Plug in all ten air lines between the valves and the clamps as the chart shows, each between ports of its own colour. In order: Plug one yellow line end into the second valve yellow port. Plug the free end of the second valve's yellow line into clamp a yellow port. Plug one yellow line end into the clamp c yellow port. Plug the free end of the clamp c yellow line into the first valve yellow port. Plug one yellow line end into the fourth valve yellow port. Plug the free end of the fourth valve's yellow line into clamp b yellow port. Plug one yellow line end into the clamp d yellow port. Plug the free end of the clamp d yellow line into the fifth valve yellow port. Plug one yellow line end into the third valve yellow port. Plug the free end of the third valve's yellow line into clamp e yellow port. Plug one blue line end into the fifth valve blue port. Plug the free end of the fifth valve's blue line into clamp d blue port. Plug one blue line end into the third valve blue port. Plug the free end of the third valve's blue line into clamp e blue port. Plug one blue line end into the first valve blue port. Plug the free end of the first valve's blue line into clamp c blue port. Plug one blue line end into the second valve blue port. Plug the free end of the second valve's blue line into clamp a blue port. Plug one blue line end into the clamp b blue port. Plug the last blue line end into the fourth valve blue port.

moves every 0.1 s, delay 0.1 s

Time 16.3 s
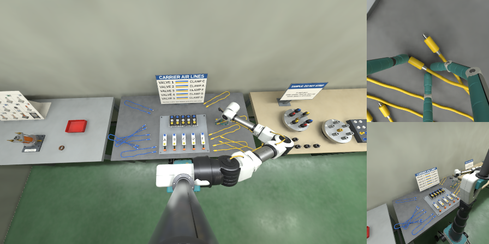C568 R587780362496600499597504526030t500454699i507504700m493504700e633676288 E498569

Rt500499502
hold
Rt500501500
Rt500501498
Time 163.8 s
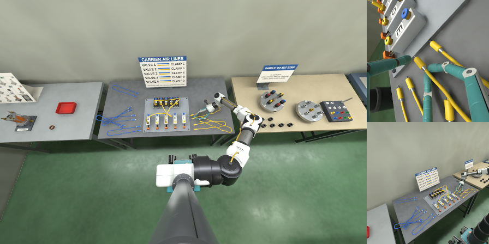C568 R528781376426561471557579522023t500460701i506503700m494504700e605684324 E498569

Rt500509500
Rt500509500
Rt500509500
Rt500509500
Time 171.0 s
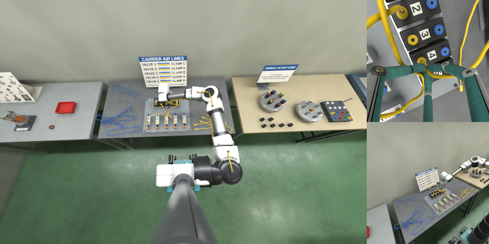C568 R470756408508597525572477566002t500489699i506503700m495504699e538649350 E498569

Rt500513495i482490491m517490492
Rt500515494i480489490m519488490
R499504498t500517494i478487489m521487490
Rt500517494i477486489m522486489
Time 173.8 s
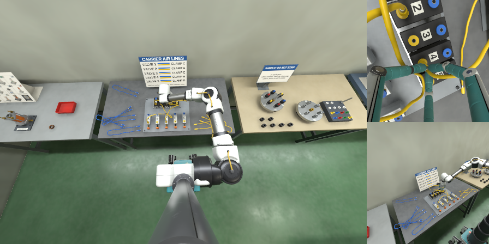C568 R470759409508596525572477565002t500490698i506503699m496505699e537651352 E498569

R501508499
R500504499
R500501499
R499498499
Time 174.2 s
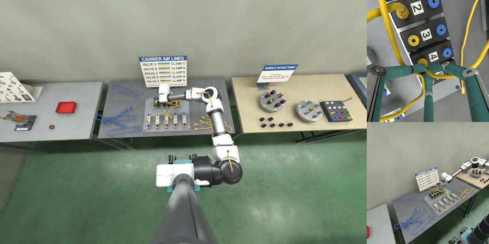C568 R470758409508597525572477566002t500490698i506503699m496504699e538651351 E498569

R499498499
hold
hold
R499498499
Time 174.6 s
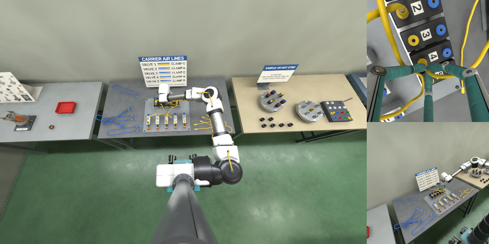C568 R470758408508597525572477566002t500490699i506503699m496504699e538651350 E498569

R499497499
R499496499
R499495499
hold
hold
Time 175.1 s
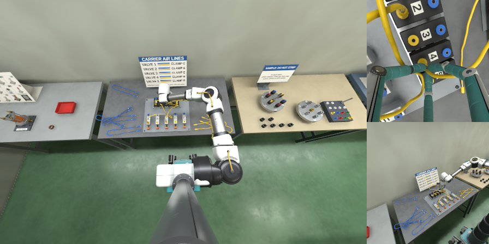C568 R470758408508597524572477566002t500489699i506502700m496504699e538650350 E498569

Rt500495500i504502499m496502499
Rt500494500
Ri504503499m496503499
Rt500493501i505504500m495503500
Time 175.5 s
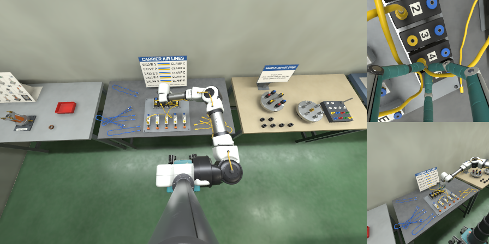C568 R470757408508597525572477566009t500485699i508503698m493505698e538650350 E498569

Rt500492501i506505501m493503501
Rt500491501i507505501m492503501
Rt500491501m494503501
Rt500491500
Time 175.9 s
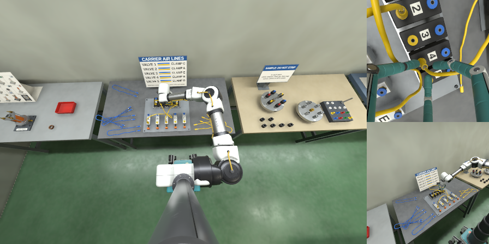C568 R470757408508597525572477566027t500475700i516509699m485509699e538650350 E498569

Rt500492500
Rt500492500m499500500
Rt500491500
Rt500491500
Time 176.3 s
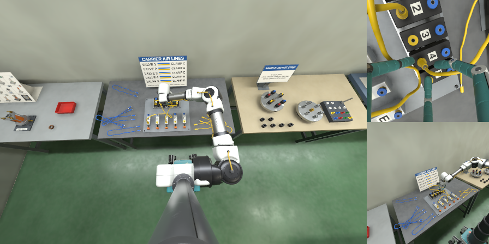C568 R470757408508597525572477566038t500463700i517510699m483510699e538650350 E498569

Rt500492500
Rt500493500
R499494499
R499484499e499490500
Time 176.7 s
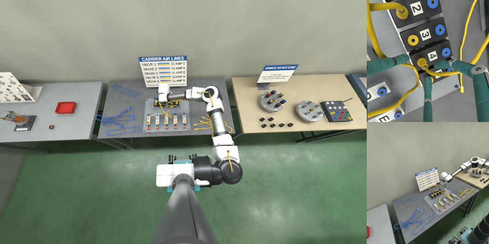C568 R470757408508597525572477566044t500454700i517510699m483510699e538650350 E498569

R499473499e500482500
R499465498
R499459498
R500455498
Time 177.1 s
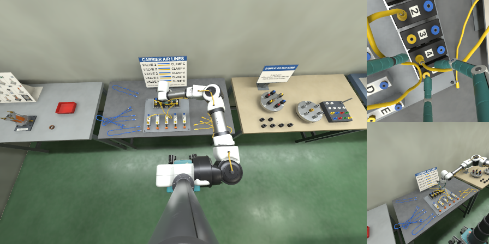C568 R470750408508597525572477566045t500453700i517510700m483510699e539645350 E498569

R499449499
R499445499500500499500e503472496
R498444499e503470494
R498444499e501471494
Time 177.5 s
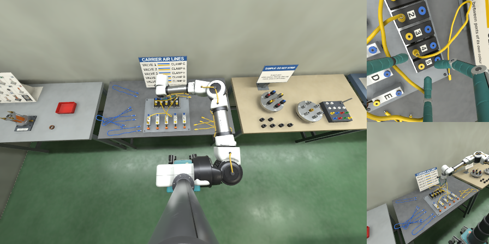C568 R470730408508596525572477566045t500453700i517510700m483510699e542633348 E498569

R499450498e502475494
R499458498
R499471498
R499484499
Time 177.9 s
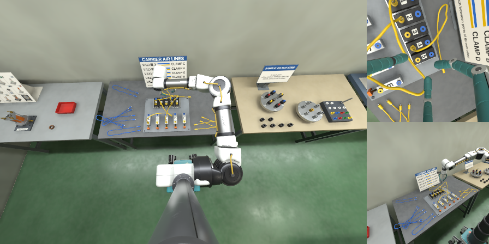C568 R470716408509596525572477566045t500453700i517510700m483510699e543626347 E498569

hold
hold
hold
hold
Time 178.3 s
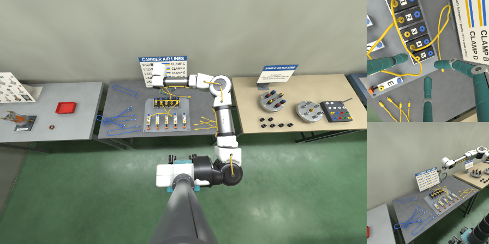C568 R470713408509596525572477566045t500453700i517510700m483510699e543625346 E498569

hold
hold
hold
hold
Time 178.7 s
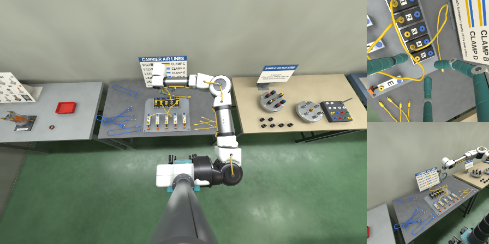C568 R470713408509596525572477566045t500453700i517510700m483510699e543625346 E498569

hold
hold
B503500497
B513501486
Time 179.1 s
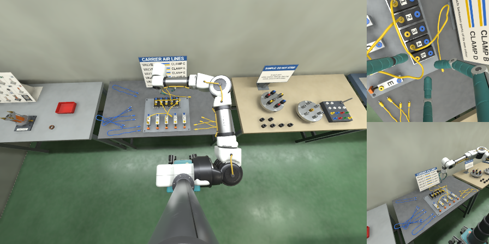C568 R470713408509596525572477566045t500453700i517510700m483510699e543625347 E498569

B528503470
B542505455
B552506445
R498500500 B555506441
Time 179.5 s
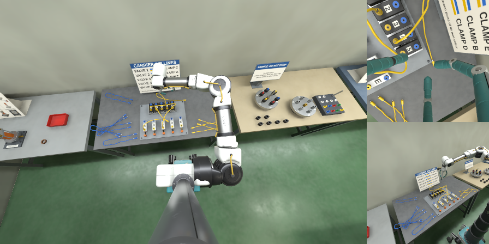C568 R470713409509596525572476566045t500453700i517510700m483510699e541625345 E498569

B551505445
B541504456
B527503472
B511501488
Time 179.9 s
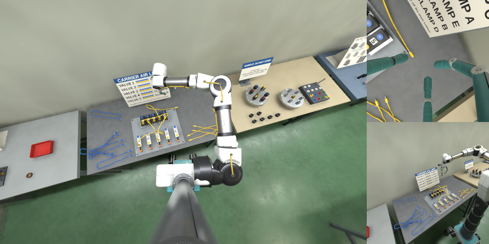C568 R470714407509597524572477566045t500453700i517510700m483510699e543625344 E498569

hold
hold
hold
hold
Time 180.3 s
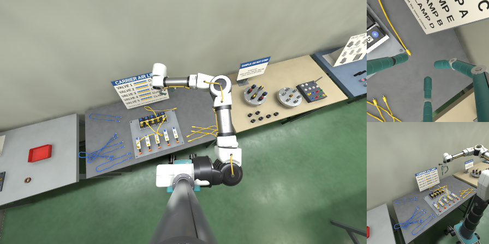C568 R470713408509596525572477566045t500453700i517510700m483510699e543625347 E498569

hold
hold
hold
hold
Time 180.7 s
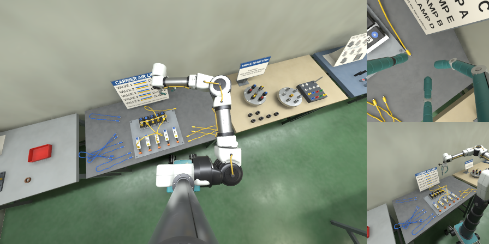C568 R470713408509596525572477566045t500453700i517510700m483510699e542625346 E498569

R501503499499502501500
R503508498497505502500
R506515497495509504500
R509520497493512506500
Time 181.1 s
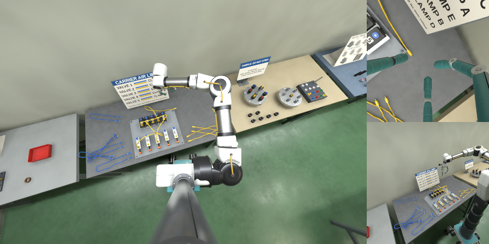C568 R471716407508597522575480563045t500453700i517510700m483510699e543627347 E498569

R511525497491515507500
R513528496491516508500
R514530495491517509500
R515531495491517510500e523521503
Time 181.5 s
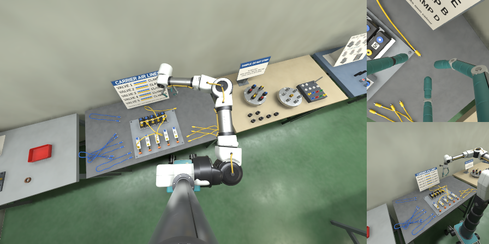C568 R474724406503599512585492551045t500453700i517510700m483510699e547632348 E498569

R515532495491517511500
R515532495492517512500
R515535494492517512500
R515538494493517512500
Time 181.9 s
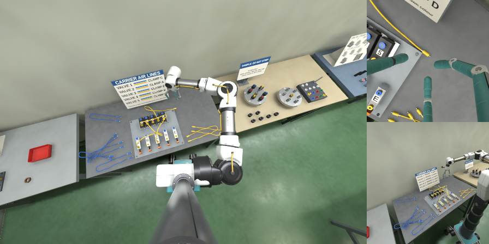C568 R479737404489599501595510530045t500453700i517510700m483510699e559641349 E498569

R514543494494516512500
R512547495496514511500e525530497
R509547496497511508500
R506546497498507505500
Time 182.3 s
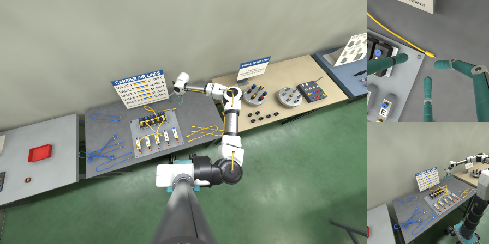C568 R483753402476597498596524512045t500453700i517510700m483510699e567651348 E498569

R502544497
R500543498
R499538498
R499532499
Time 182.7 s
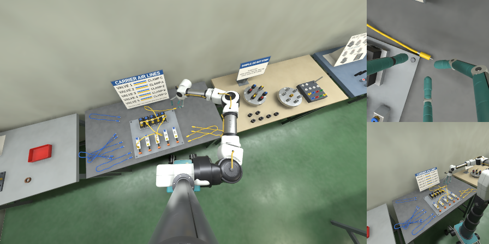C568 R483768402474597497596526509045t500453700i517510700m483510699e566661348 E498569

R499520499
hold
hold
hold
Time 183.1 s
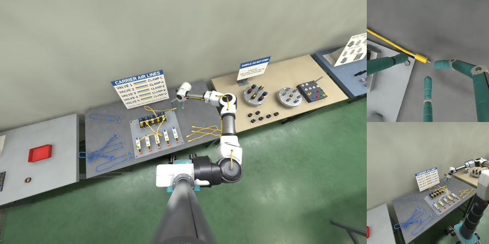C568 R483774402474597497596526509045t500453700i517510700m483510699e565665348 E498569

hold
Ri506503500m494503500
hold
hold
hold
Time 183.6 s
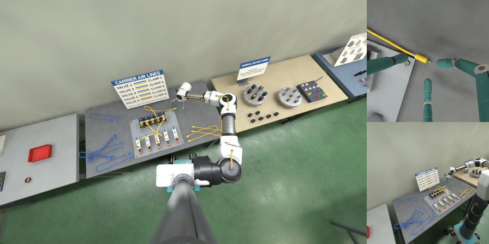C568 R483773402474597497596526509053t500453700i522513700m478513699e565665348 E498569

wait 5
R494502498e495500500
R490506498500500501500
R486509498
R485510498
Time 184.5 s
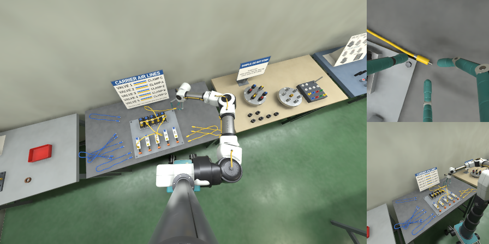C568 R481775402473596497596527509054t500453700i523513700m477513699e563666348 E498569

R485509498
R486509498500499500500
R490509498
R494509498
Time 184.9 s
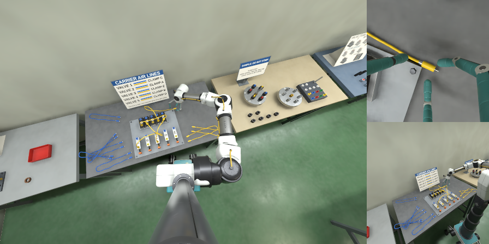C568 R477778401473596497596527510054t500453700i523513700m477513699e559668348 E498569

R498509499
R499509499
R499506499
Ri500501500
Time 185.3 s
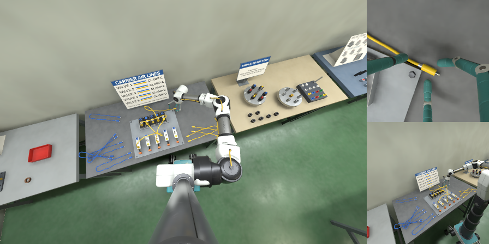C568 R476782402473596497596527510053t500453700i522512699m477512699e557671348 E498569

Ri502502501m501502501
Ri502503501
Ri503504502m501503502
Ri495498502m506499502
Rm505499502
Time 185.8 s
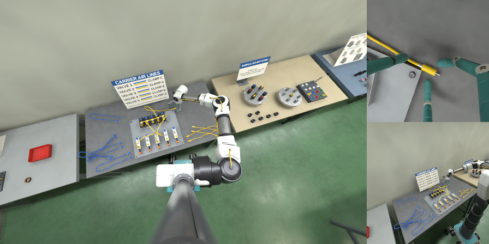C568 R476781402473596497596527510053t500453700i522513700m477513700e556671349 E498569

hold
Ri501502501m499502501
Ri505504502m496503502
Ri506504502m494503502
Ri508504502m493503502
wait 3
R506499502500498501500
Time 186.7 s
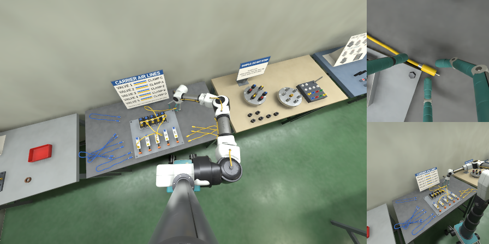C568 R476781402473596497596527510049t500453700i520511701m481511701e556671349 E498569

R513495508500497501500
R522495516500495500500m496503502
R527496522501493500500i497500500m505500500
R530497525501492499500i498499500m502499500e498504499
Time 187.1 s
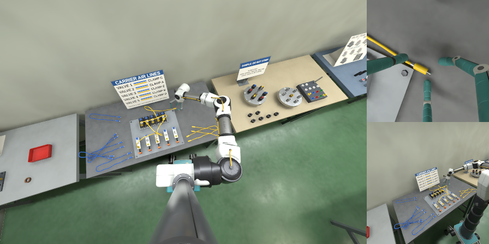C568 R481780405473596496595527514057t500453700i526514702m475514703e558671348 E498569

R530498524500492500500e493505500
R521499516e493505500
R510500507500497500500
hold
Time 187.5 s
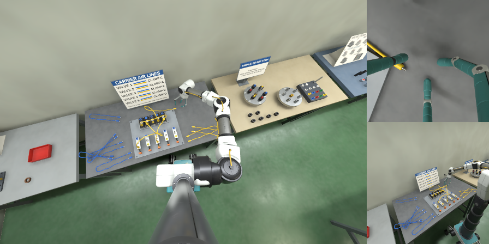C568 R490780413473596494594528522054t500453700i523513702m477512703e557672347 E498569

hold
R499492498
R498486497500500499500
R494483494501500496500
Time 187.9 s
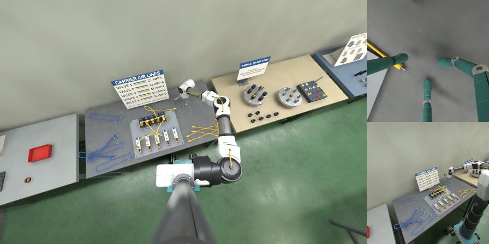C568 R490779413474596494594527522054t500453700i523513702m477512703e558671347 E498569

R490485490502500492500
R485488488503500489500
R483492486503500487500
R483494486503500488500
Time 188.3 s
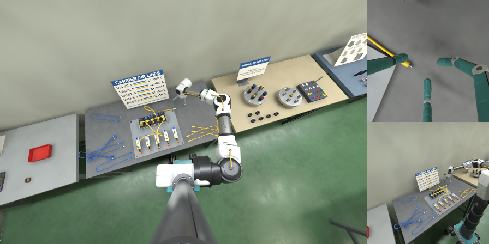C568 R487775410482598496596518523054t500453700i523513702m477512703e557667349 E498569

R486496488502500489500
R491496492502500493500
hold
hold
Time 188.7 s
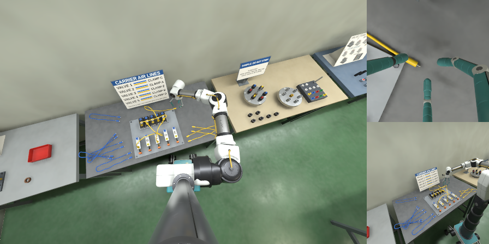C568 R484774407494600499597506523054t500453700i523513702m477512703e550663350 E498569

R500499498
hold
hold
R500497496499502503500
R501495494498505506500
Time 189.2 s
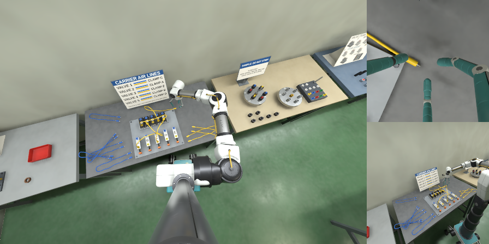C568 R484774407494600499597506523054t500453700i523513702m477512703e551663350 E498569

R503493491498508511500e528498499
R503492489498509514500e536499497
R503496489498509513500e533501496
R501500490498507511500
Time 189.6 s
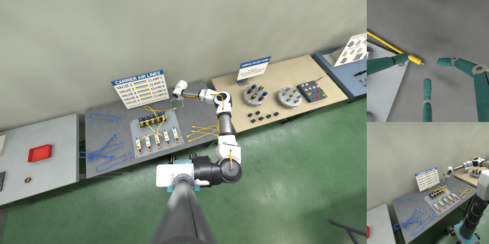C568 R485772404481598498597519514054t500453700i523513702m477512703e562662349 E498569

R500503493
hold
R499500498
hold
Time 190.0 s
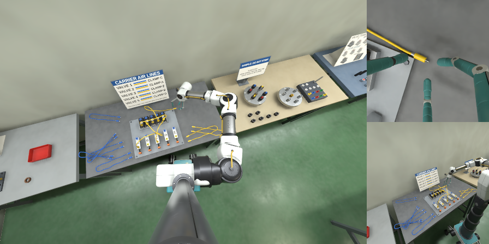C568 R484772402474597497596526509054t500453700i523513702m477512703e565663348 E498569

hold
R494503498
R489506498500500501500
R485508497
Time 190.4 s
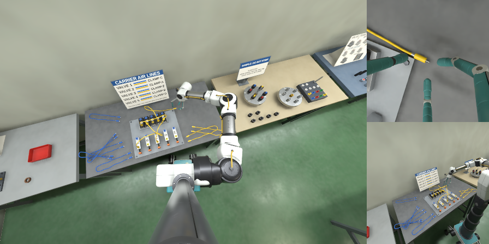C568 R483774402474596497596527509054t500453700i523513702m477512703e564664348 E498569

R484508498
R484508497
R485509497
R488510498
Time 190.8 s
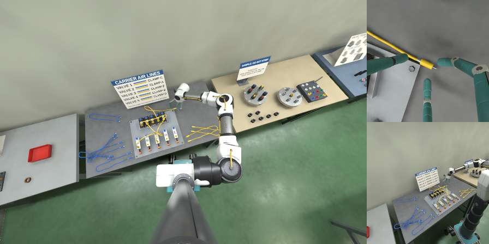C568 R478777401473596497596527509054t500453700i523513702m477512703e560667348 E498569

R492510498
R496509499
R499509499
hold
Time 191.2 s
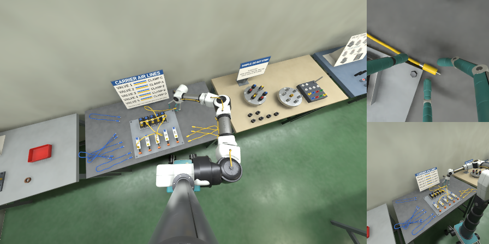C568 R476781401473596497596527509054t500453700i523513702m477512703e558670348 E498569

R499503498500499500500
R499502498i500501501m502501501
Rm503501501
R499502498500500500500
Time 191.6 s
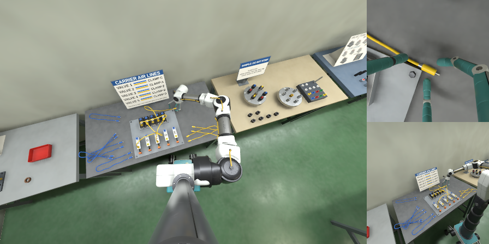C568 R476781402473596497596527510053t500453700i523512702m477511703e557670348 E498569

Rm503501501
hold
Ri491496497m509496497
Ri488495497m512495497
Ri491496498m509497498
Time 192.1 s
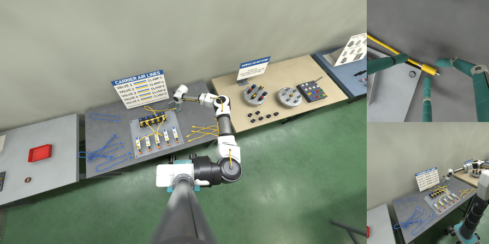C568 R476781402473596497596527510044t500453700i518510701m484508701e557670348 E498569

Ri502500501m498501501
Ri507503502m493503502
Ri507503502m493502502
Ri505501501m495500501
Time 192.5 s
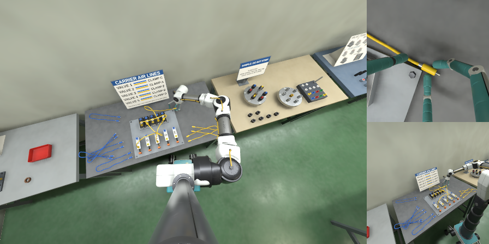C568 R476781402473596497596527510042t500453700i517508701m486507701e557671348 E498569

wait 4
R499499499
hold
hold
Ri499500500m501500500
Ri496498499m505498499
Ri494497498m506497498
Ri494498498m505498498
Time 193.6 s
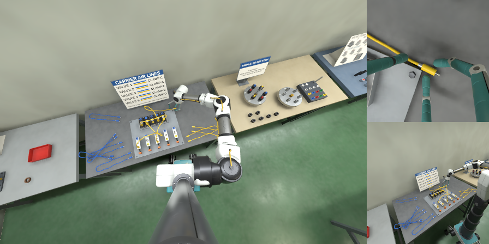C568 R476781401473596497596527510041t500453700i517507700m486505701e557671348 E498569

Rm503499499
R499498498
hold
hold
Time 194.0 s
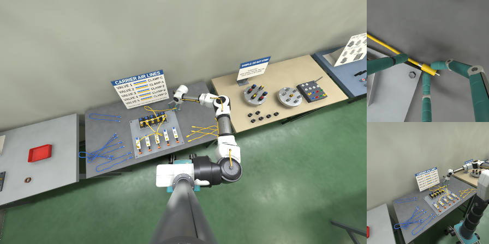C568 R476781401473596497596527510036t500453700i513505699m489503700e558671348 E498569

Ri495499501m505500500
Ri492497499m508498498
Ri491497499m511497497
Ri489497497m513498496
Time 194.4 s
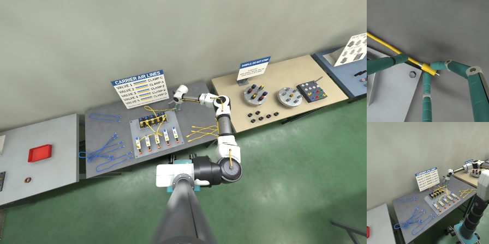C568 R476781401473596497596527510034t500453700i511505700m490503700e558670348 E498569

Rm515500496
Rm515501495
Rm515501495
Rm515501495
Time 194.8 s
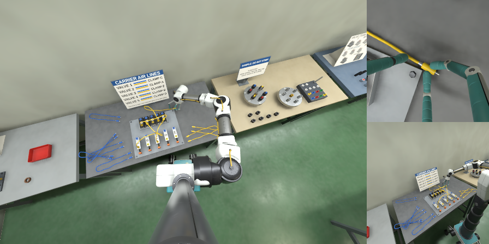C568 R476781401473596497596527510032t500453700i512504701m493502699e558670348 E498569

hold
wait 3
R499500499
hold
hold
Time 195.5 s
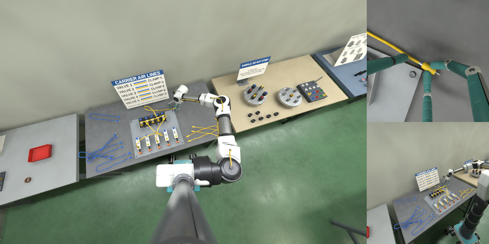C568 R476781401473596497596527510032t500453700i512504701m494503699e558671348 E498569

R505496505500498500500
R512492511500496500500
R521492518501494499500
R527494522501493499500
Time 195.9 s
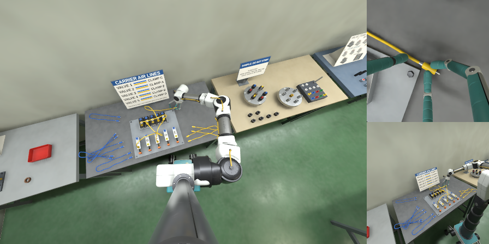C568 R478780403473596496595527512032t500453700i513505701m494503699e558671348 E498569

R530497525500493499500
R530499525500493500500
R525504521500493500500
R518508514500495499500
